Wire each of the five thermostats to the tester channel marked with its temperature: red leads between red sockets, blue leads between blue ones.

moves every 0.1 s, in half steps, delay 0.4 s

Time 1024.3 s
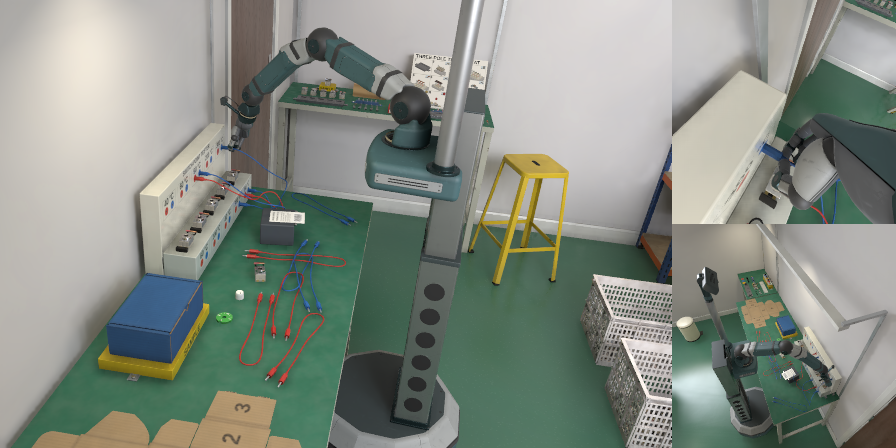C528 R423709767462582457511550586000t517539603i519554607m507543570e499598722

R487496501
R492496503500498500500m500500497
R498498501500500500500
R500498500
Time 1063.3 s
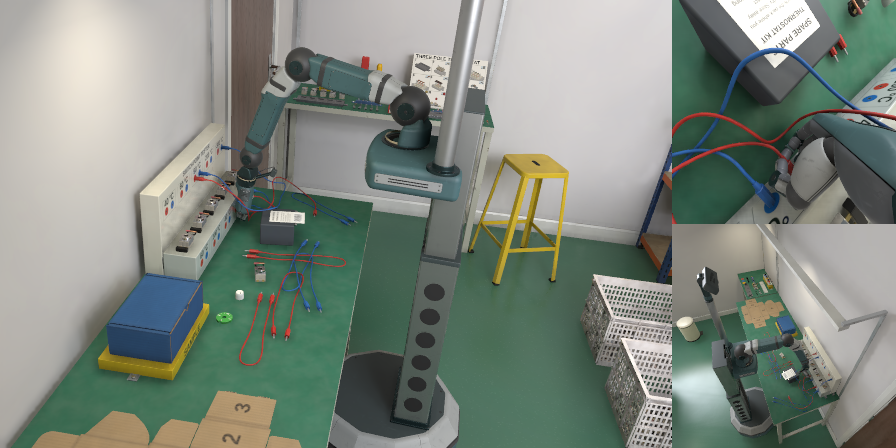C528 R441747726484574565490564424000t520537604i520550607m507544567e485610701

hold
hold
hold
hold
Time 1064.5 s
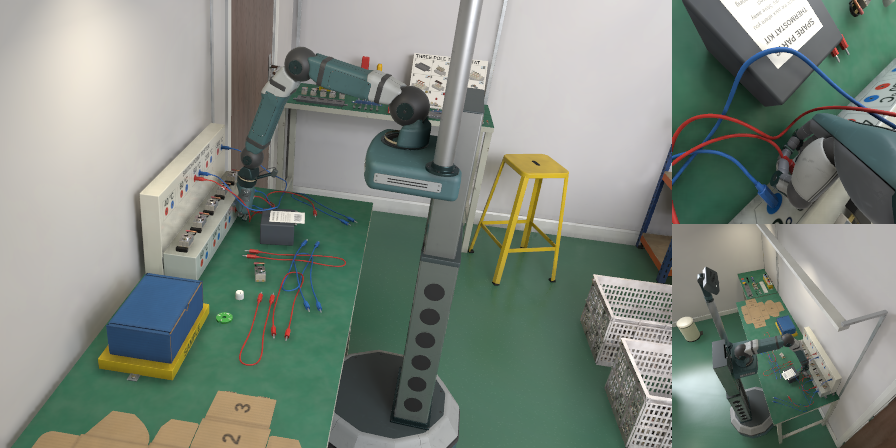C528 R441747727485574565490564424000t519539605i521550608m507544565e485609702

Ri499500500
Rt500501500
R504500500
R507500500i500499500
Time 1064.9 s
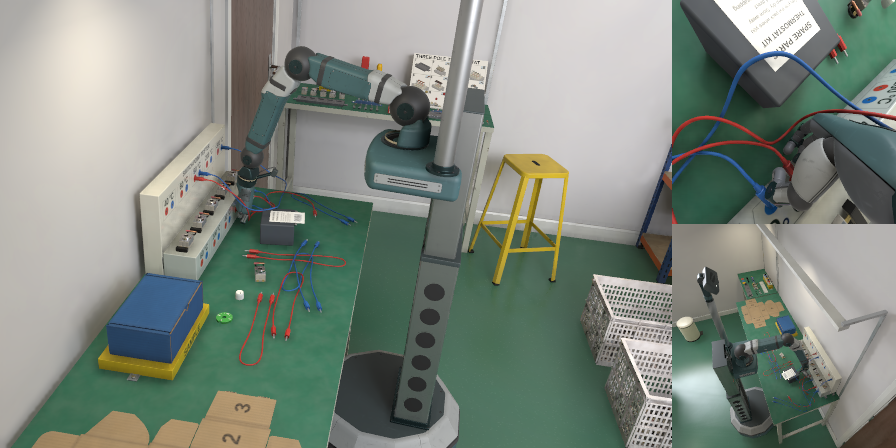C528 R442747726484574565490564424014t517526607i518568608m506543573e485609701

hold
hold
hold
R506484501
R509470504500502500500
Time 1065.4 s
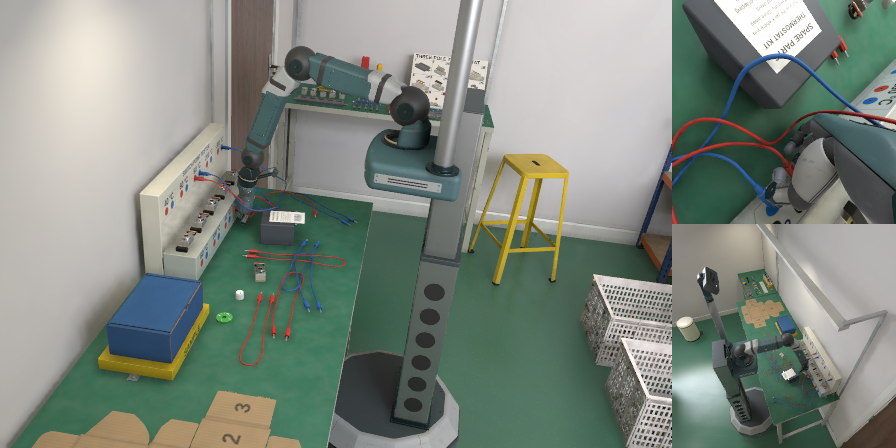C528 R442747726485574565490564424013t517527606i517567608m506543574e485609701

R511458510500504500500
R508452516500504500500
R505448527500506500500
R506446536500508500500
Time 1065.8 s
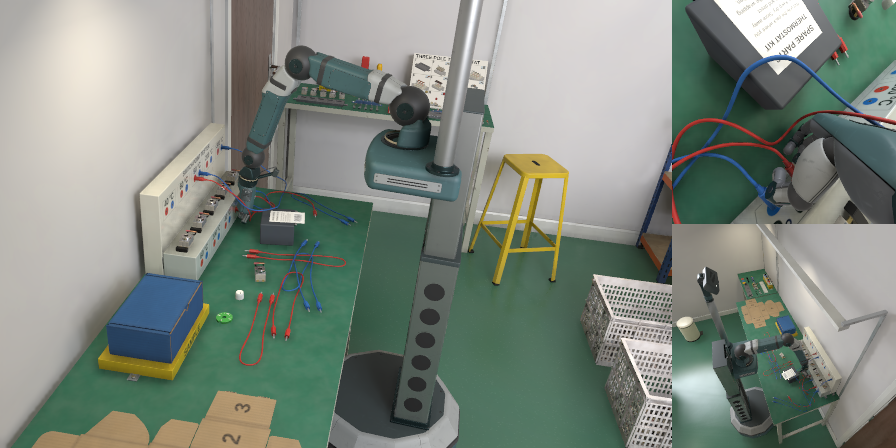C528 R443746726485574565490565424013t517527607i517567608m506543574e485608702

R507438542500510500500
R510428539500508500500
R511418526500506500500
R513408513
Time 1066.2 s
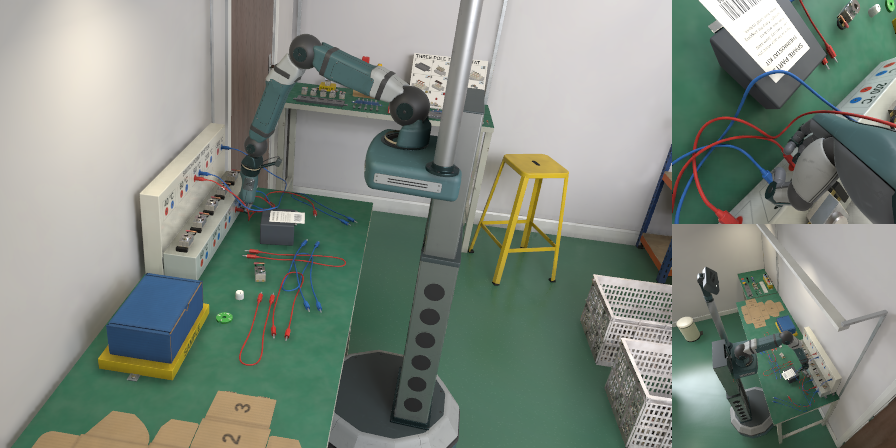C528 R444736729486574566487565425013t517527607i517567608m506543574e488599703

R513402506499502498500
R512404504499502498500
R512412504
R509426504500502500500
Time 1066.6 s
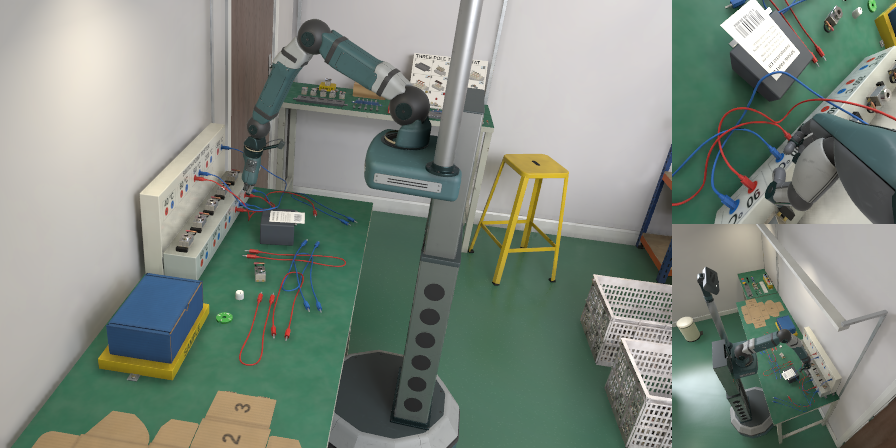C528 R446722736490574566483565426013t517527607i517567608m506543574e494588705

R507454503
hold
hold
hold
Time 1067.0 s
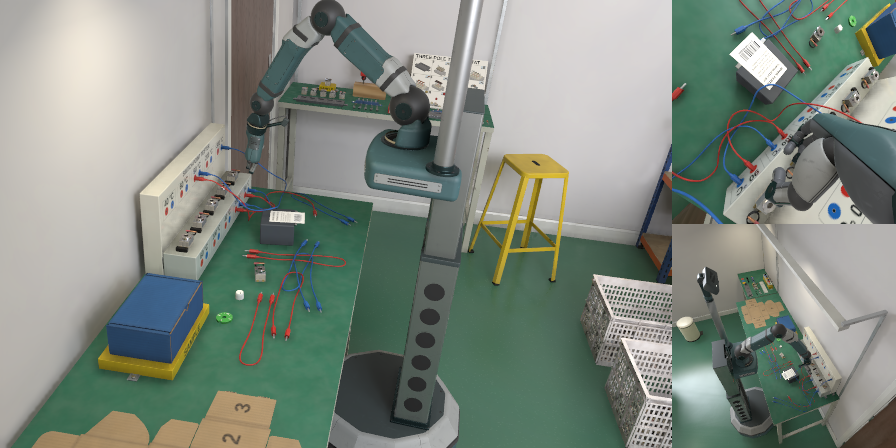C528 R449703737491574566482564426013t517527607i517567608m506543574e503574702

hold
hold
R518506506497510499500t500501500i500499500
R534512509496522498500
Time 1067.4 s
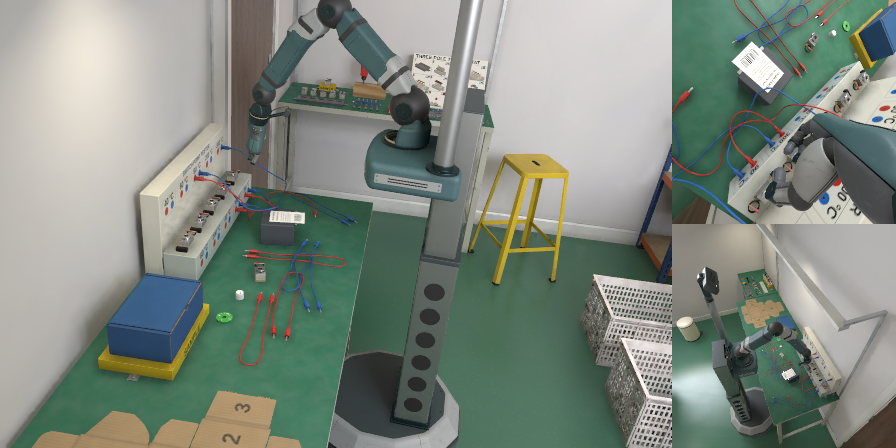C528 R450697737491574567482564426013t517527607i517567608m506543574e506570701

R538514512492536495500
R532512511489546493500
R526510512488554491500
R526510512488558491500
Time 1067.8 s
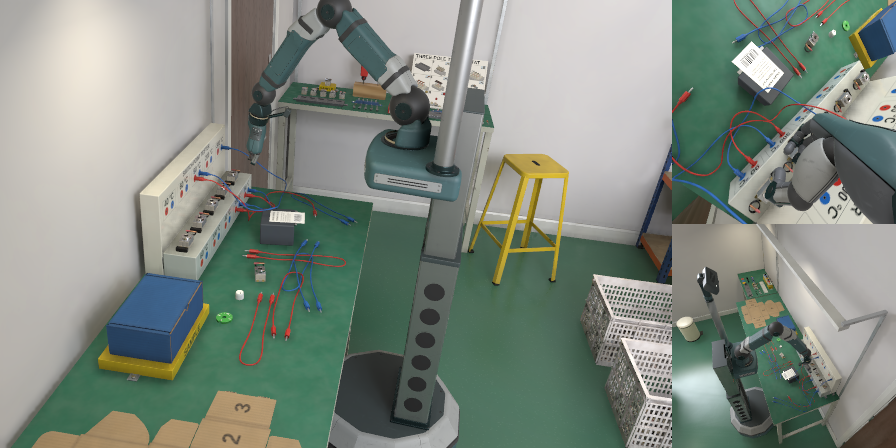C528 R451698738493574566480564426013t517527607i517567608m506543574e506570701

R526510512489562490500
R526512512488566489500
R526514515490572487500
R526514515492574486500
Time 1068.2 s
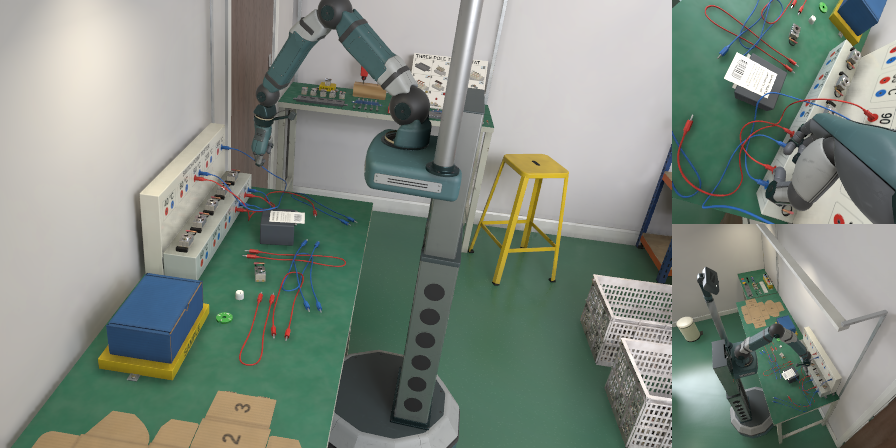C528 R459700740516579560461560431012t517528607i517566608m506543574e506571704

R526514515491576485500
R526516515492576484500
R524518516494576483500
R526518515496576482500
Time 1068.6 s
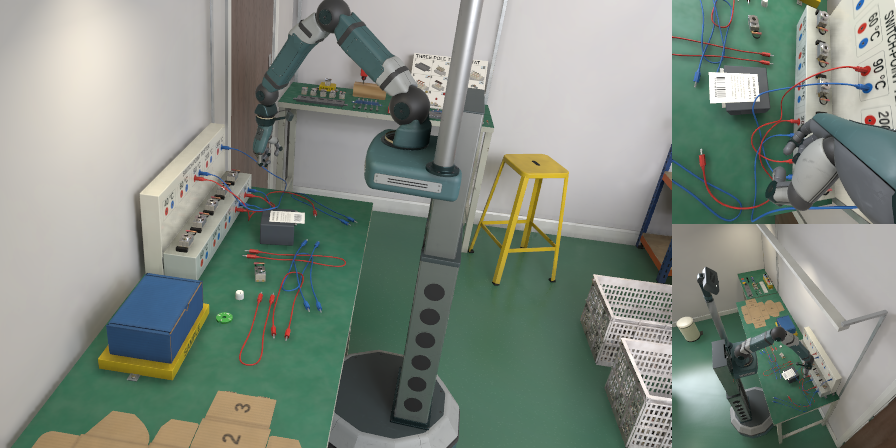C528 R465703741545580539437560450012t517528607i517566608m506543574e505575709

R526518515497576480500
R526518515499576479500
R525520513501574478500
R525522513501574478500
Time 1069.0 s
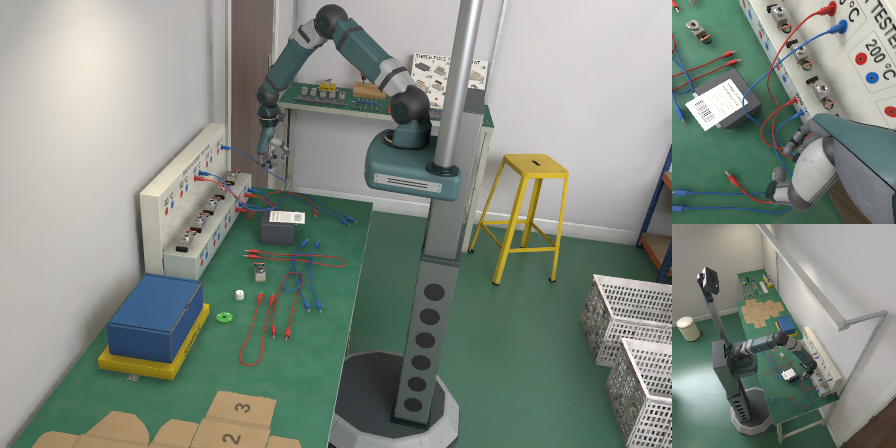C528 R471706743566575504427566484012t517528607i517566608m506543574e505581716

R525522513502574477500
R526522512503574475500
R527522509504574472500
R525522510505572471500
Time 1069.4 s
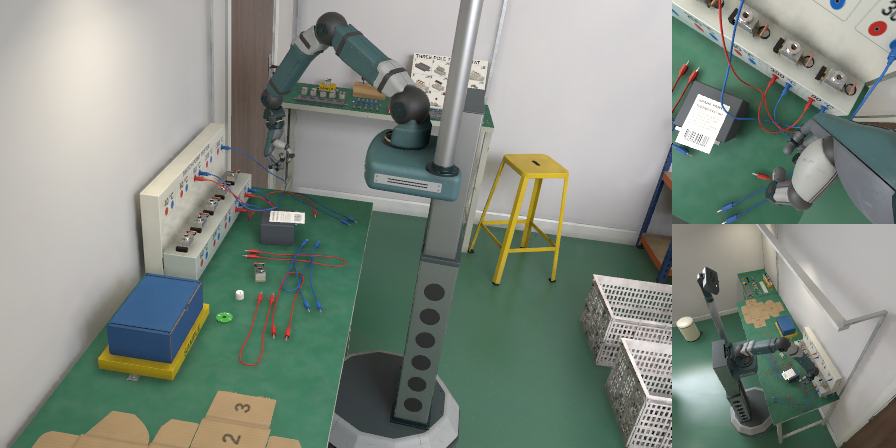C528 R477709745568564466439576521012t517528607i517566608m506543574e505587722

R526522508507570470500
R526524508506570468500
R526524505507570465500
R526524505508568464500
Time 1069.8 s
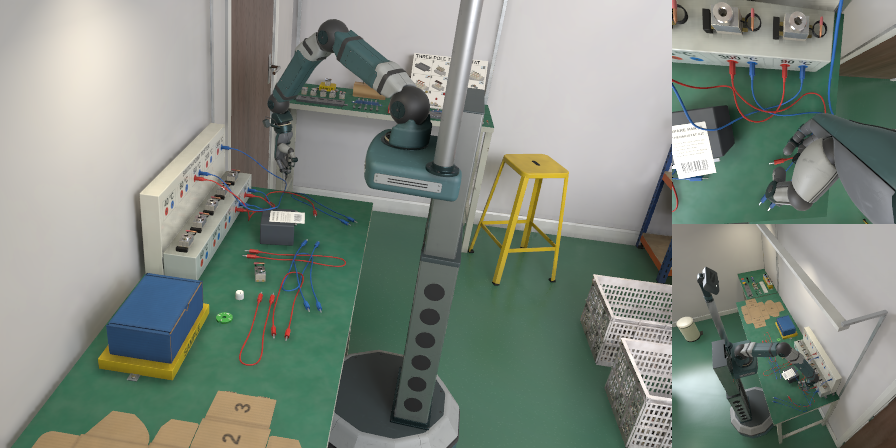C528 R482713746552554434472584547012t517528607i517566608m506543574e507593729

R525524506510568463500
R525524503511566460500
R525524503511564458500
R525524503511560460500
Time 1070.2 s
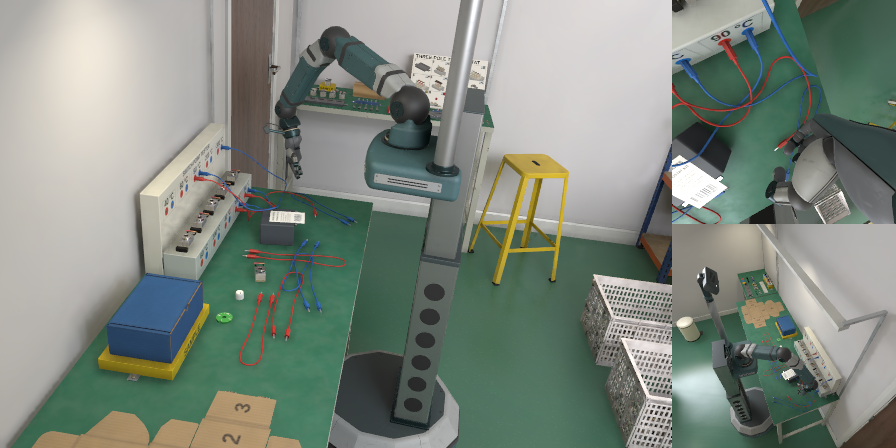C528 R486718747526548416517583553012t517528607i517566608m506543574e509599734

R515516502508538474500
R504506500503514489500
R499500498501502497500
hold
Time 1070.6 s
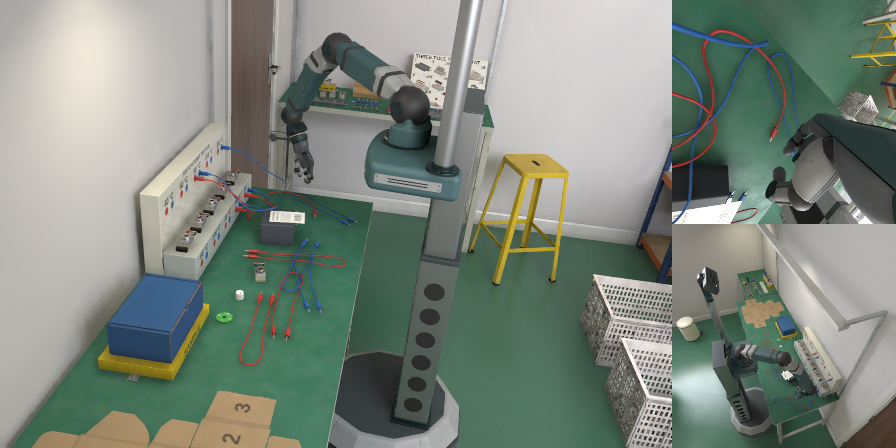C528 R491723748499551414561568540012t517528607i517566608m506543574e512605738

hold
R510510501506524482500
R523520502510546463500
R530526503514556454500
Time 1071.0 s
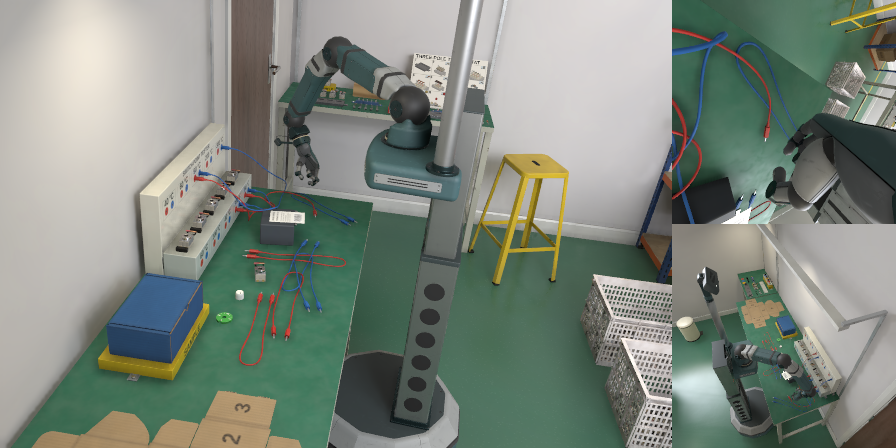C528 R493725749491555417575558530012t517528607i517566608m506543574e512607739

R528526504514552454500
R525526503514548454500
R523528502512544455500
R519530500512538459500
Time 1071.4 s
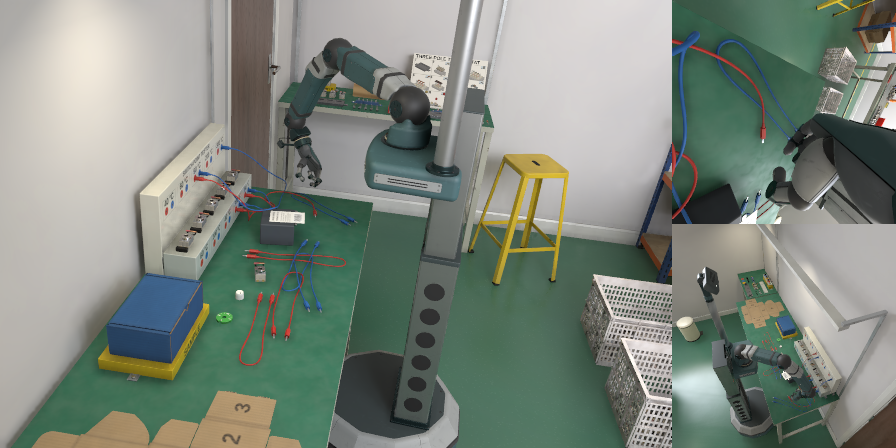C528 R495727749485559421586548519012t517528607i517566608m506543574e513609740

R514536500512532462500
R507546500509520476500
R503552501503508489500
R502538499501502497500
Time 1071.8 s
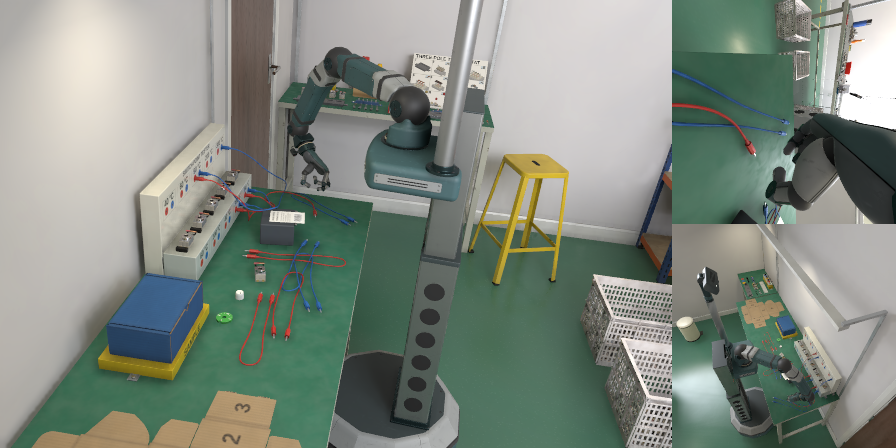C528 R500733750480572433598517490012t517528607i517566608m506543574e514617742

hold
hold
hold
R500514488500498500500
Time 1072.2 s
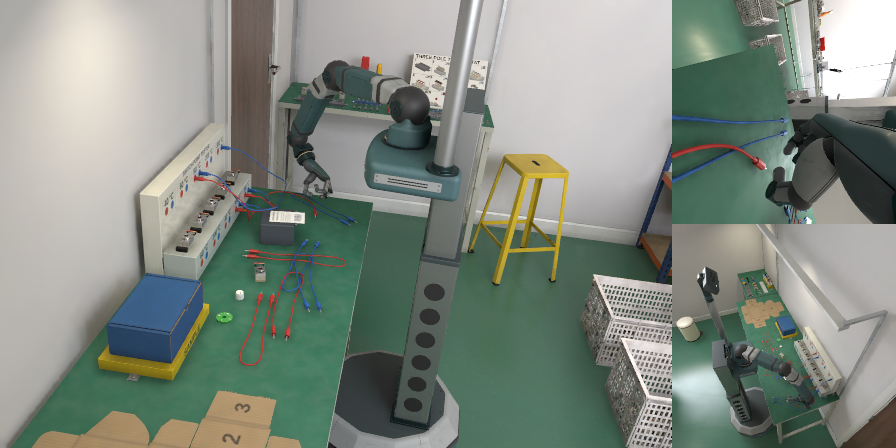C528 R502742751484578440597500475012t517528607i517566608m506543574e514628743

R500530477500496500500
R500540469500494500500
R500538474
R501534483
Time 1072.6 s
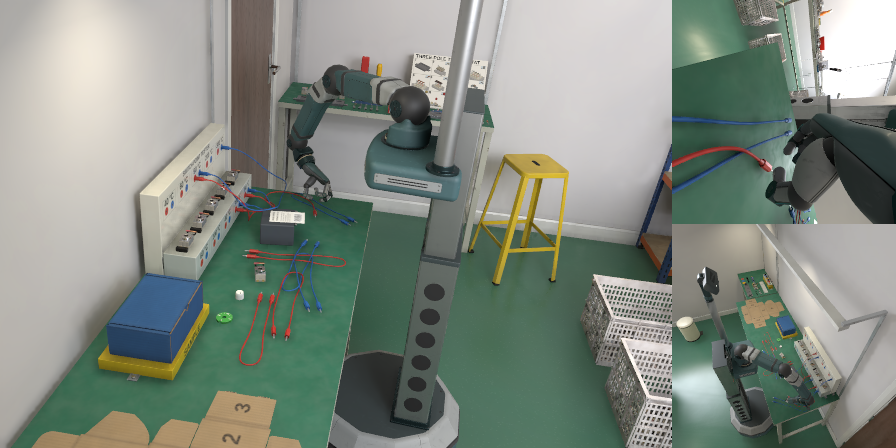C528 R503744751484579440597500474012t517528607i517566608m506543574e514630743

R502528492500498500500
R501516497
hold
R500504500
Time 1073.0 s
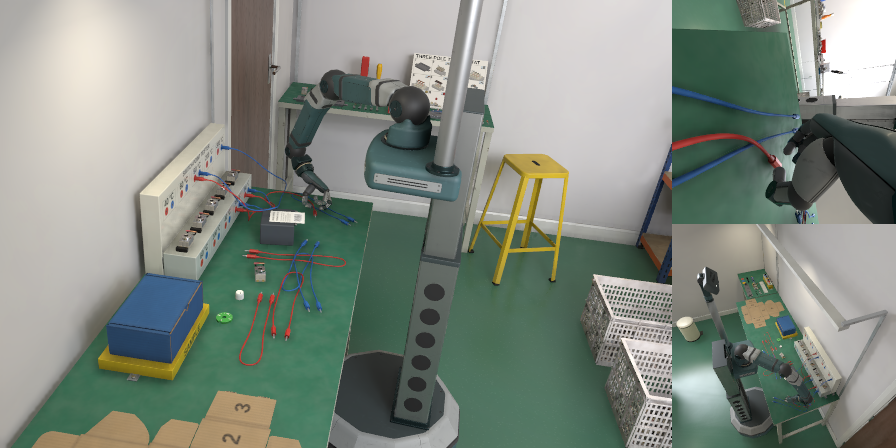C528 R502751746486579440597500477012t517528607i517566608m506543574e512634741

Rt501499500
Rt501504500i501495500
hold
hold
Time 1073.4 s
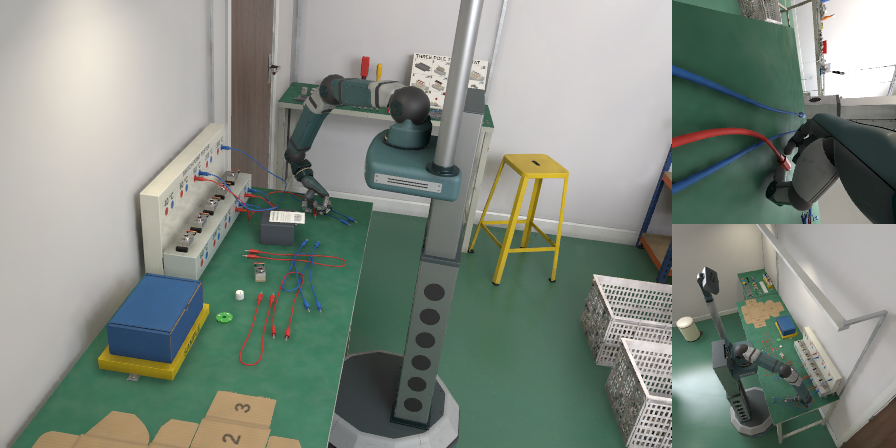C528 R503754745487579440598499478012t517528606i517567607m506543574e511637740

Ri500495500
Rt500502500
Ri500496500
Rt500497501i500496501
Ri500496501
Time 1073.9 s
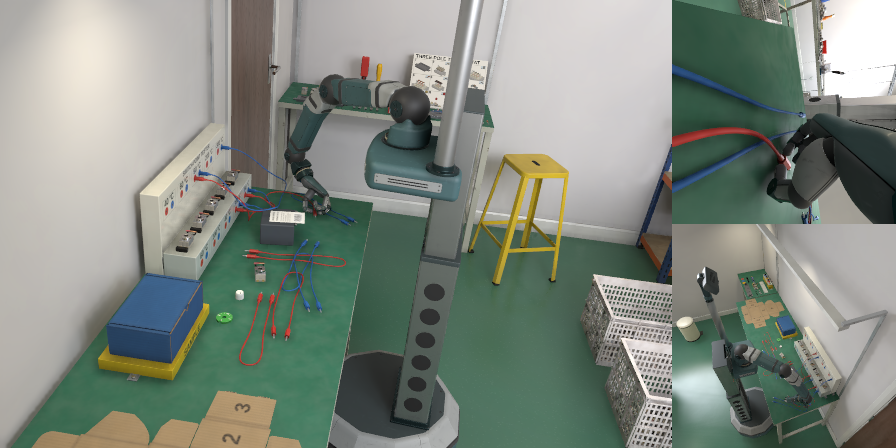C528 R503754745487579440598499478007t517531606i518564607m506543574e511637740

Ri500496500
Ri501495500
Rt501499500
Ri501495500
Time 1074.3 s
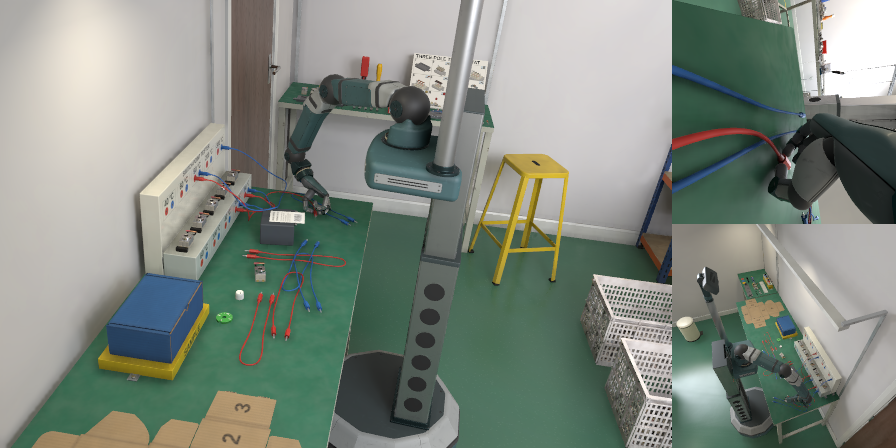C528 R503754745487579440598499478005t517533606i518561607m506543574e511637740

Ri500495500
hold
Ri500496500
Rt500503499i500498499
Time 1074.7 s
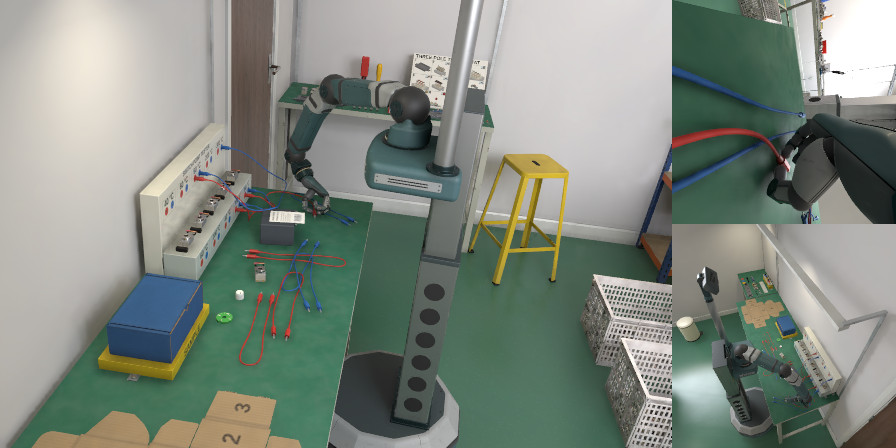C528 R503754744487579440598499478006t517530606i519558607m506543574e511637740

Rt501509496i501493496m500500498
Rt502515494i503488493m500500497
Rt502514494i503487492
R500500500t501514493i503485491m500500497
